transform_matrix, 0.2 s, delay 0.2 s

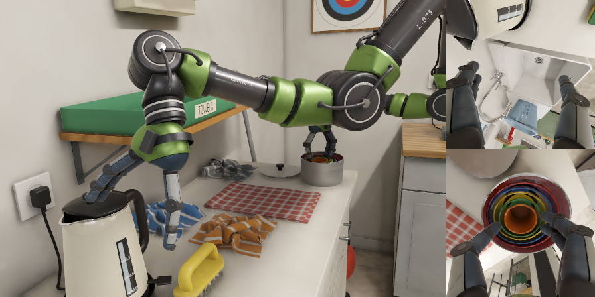R 440 -208 99, 0 1 -100, -58 -81 0, 65, tips 0 -42 145, 12 40 146, -12 41 147. L 532 686 250, 33 34 -88, -94 6 -33, 126, tips 0 75 145, 12 -74 147, -12 -74 147. Base. Camera 176 1068 482, 44 -86 -26, -89 -44 -5
right matrix: 0.813 -0.582 -0.005 0.440 -0.582 -0.813 0.009 -0.208 -0.009 -0.004 -1.000 0.099; gripper: 0.065; thumb: 0.000 -0.042 0.145; index: 0.012 0.040 0.146; middle: -0.012 0.041 0.147
left matrix: 0.060 -0.941 0.334 0.532 -0.937 0.063 0.343 0.686 -0.344 -0.333 -0.878 0.250; gripper: 0.126; thumb: 0.000 0.075 0.145; index: 0.012 -0.074 0.147; middle: -0.012 -0.074 0.147
base: 0.000 0.000 0.000

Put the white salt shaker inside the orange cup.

right matrix: 0.813 -0.582 -0.005 0.443 -0.582 -0.813 0.009 -0.205 -0.009 -0.004 -1.000 0.156
left matrix: 0.060 -0.940 0.335 0.532 -0.937 0.063 0.344 0.686 -0.344 -0.334 -0.877 0.250
